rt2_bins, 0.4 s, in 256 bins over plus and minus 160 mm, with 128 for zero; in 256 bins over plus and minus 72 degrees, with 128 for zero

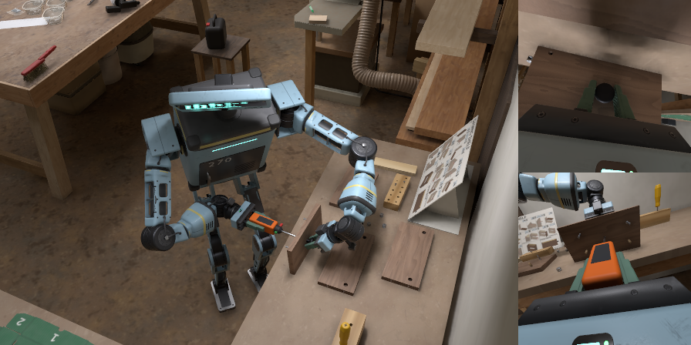R 324 44 843, 78 63 1, 63 -78 -2, 42. L 475 167 845, -52 -44 -73, 65 -76 0, 30. Base. Camera 1560 -361 2312, -70 22 -68, 35 94 -5

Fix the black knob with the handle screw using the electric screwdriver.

0 130 130 128 128 128 128 181 126 127 128 128 128 128 254 128 128 128
